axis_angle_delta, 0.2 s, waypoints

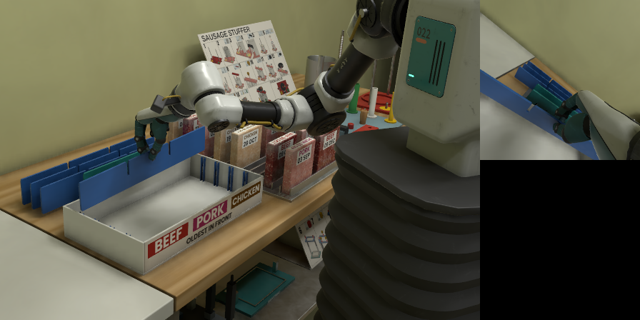R 366 -470 136, 4 -12 -99, 49 -86 12, 0, tips 15 41 124, 24 54 125, 8 54 125, -10 38 58, -22 42 51. Base. Camera 723 692 638, -41 -83 -39, -91 42 6

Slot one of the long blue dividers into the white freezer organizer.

position: 0.0 0.0 -0.9; rotation: 0.79 -0.19 -0.59 0.1; gripper: 0.0; thumb: 0.3 2.3 -1.1; index: -0.2 -1.0 -0.4; middle: -0.2 -1.0 -0.6; ring: 0.0 0.0 0.0; little: 0.1 -0.1 0.1
